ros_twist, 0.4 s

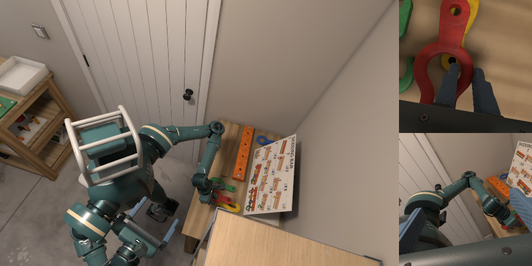R 287 -81 1345, -1 98 -20, 98 -3 -18, 110. L 403 181 920, 42 7 -90, 18 -98 1, 19. Base. Camera 440 -205 2063, -22 52 -83, 87 48 7

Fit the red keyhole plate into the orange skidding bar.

right_twist: {linear: {x: 0.000, y: 0.000, z: 0.000}, angular: {x: 0.00, y: 0.00, z: 0.00}}
right_gripper: {position: 0.110}
left_twist: {linear: {x: -0.027, y: 0.234, z: 0.034}, angular: {x: 0.00, y: 0.00, z: 0.02}}
left_gripper: {position: 0.000}
cmd_vel: {linear: {x: 0.000, y: 0.000}, angular: {z: 0.000}}
